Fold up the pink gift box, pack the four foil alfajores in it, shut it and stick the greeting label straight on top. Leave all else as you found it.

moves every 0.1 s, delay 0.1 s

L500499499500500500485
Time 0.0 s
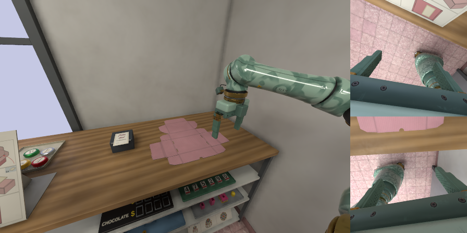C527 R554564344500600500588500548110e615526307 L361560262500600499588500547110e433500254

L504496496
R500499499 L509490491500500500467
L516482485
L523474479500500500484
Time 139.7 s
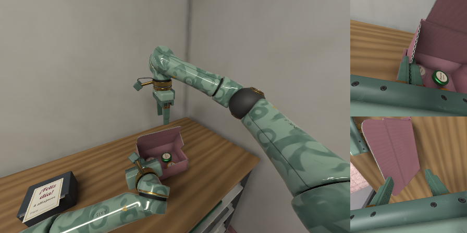C527 R493558360496600508458491590068e557530331 L468594341456529585589497546002e427580262

hold
R501512494500499500500
R503523488
R505527486 L499501500
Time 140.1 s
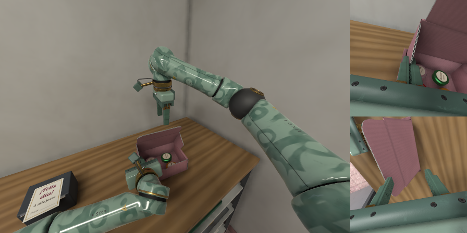C527 R493560359496600508458491590068e558532331 L468594341457528585589497546002e427579262

R505525487e512519503
R504527490
R503529494
R501528498
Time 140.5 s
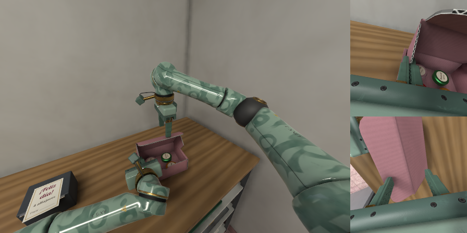C527 R495570353496600508457491590068e563539332 L468594341456528586589497546002e426579262

R500526500
R500520501
R500513501501499500478
R498506503506499502500
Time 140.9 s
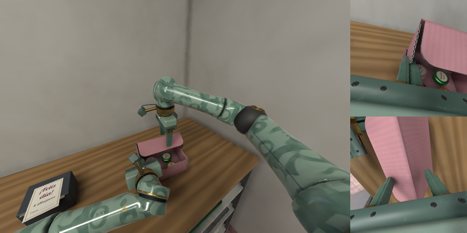C527 R495580353496600508457491590068e565545333 L468594341456528586589497546002e427579262

R497502506511500505475
R497501506513500506500
R498500504514500507487
R497499506513500506500 L499500501499499500500
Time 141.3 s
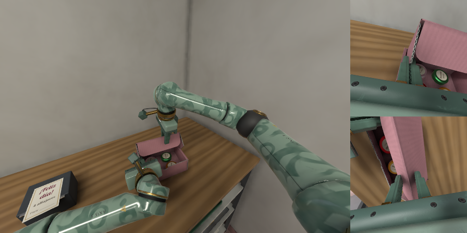C527 R494581355490597520458477588027e568549332 L468594341457529585589497546002e426579262

R497499505510500505500
R498499504506500503500
Re501506499
hold
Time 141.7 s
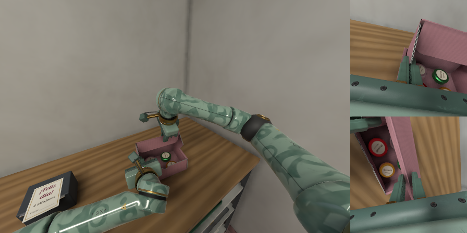C527 R493581357483592535460462583015e571552332 L467594341456529585588497547002e427579262

hold
R501503497492500496522
R502505494483500492531 L500500499500500500510
R503505493480500491500 L500500499500501500500
